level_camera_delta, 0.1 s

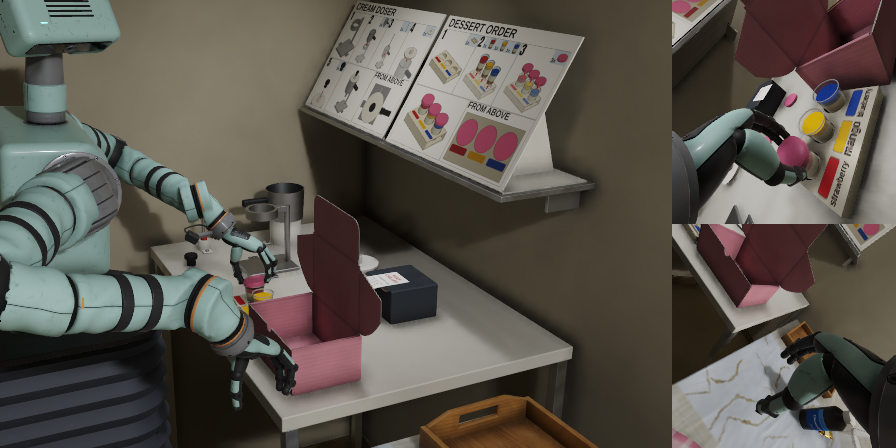R -104 629 1069, 0 100 0, 78 0 63, 64, tips 12 1 105, 18 77 105, 3 77 105. L -167 694 1649, 14 99 -2, -98 14 11, 43, tips 12 -11 104, 18 -65 105, 3 -66 105. Base. Camera 765, 0 33 94, 100 -1 0

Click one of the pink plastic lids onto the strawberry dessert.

R500500500500500500499t500501500i500500500m500500500 L504501500501500508486t501476495i499516497m500509498 B500500500
